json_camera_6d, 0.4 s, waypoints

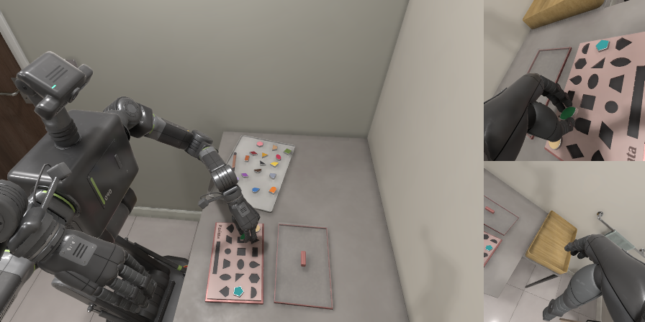R -212 206 547, 4 71 70, 98 11 -17, 96, tips 15 -12 123, 21 106 124, 4 106 125, -13 107 122, -28 104 102. L 8 255 1103, 4 71 70, -64 -51 57, 16, tips 15 -32 124, 23 -63 125, 6 -63 125, -10 -43 56, -22 -42 51. Base. Camera 1019, -4 -71 -70
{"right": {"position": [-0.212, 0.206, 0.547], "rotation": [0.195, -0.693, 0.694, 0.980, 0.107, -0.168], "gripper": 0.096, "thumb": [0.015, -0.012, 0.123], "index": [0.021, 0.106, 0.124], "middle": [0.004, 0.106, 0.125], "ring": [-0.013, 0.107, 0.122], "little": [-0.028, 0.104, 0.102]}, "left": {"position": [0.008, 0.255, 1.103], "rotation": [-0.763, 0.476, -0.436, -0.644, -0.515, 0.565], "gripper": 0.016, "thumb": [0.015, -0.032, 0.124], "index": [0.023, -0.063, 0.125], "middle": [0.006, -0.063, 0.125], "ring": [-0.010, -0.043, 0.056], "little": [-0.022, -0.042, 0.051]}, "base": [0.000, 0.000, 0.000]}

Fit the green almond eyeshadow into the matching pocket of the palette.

{"right": {"position": [-0.212, 0.206, 0.547], "rotation": [0.194, -0.693, 0.694, 0.980, 0.106, -0.169], "gripper": 0.096, "thumb": [0.015, -0.012, 0.123], "index": [0.021, 0.106, 0.124], "middle": [0.004, 0.106, 0.125], "ring": [-0.013, 0.107, 0.122], "little": [-0.028, 0.104, 0.102]}, "left": {"position": [-0.031, 0.312, 1.048], "rotation": [-0.969, 0.194, -0.150, -0.243, -0.669, 0.702], "gripper": 0.001, "thumb": [0.015, -0.039, 0.122], "index": [0.023, -0.059, 0.125], "middle": [0.006, -0.059, 0.123], "ring": [-0.011, -0.043, 0.056], "little": [-0.021, -0.041, 0.051]}, "base": [0.000, 0.000, 0.000]}
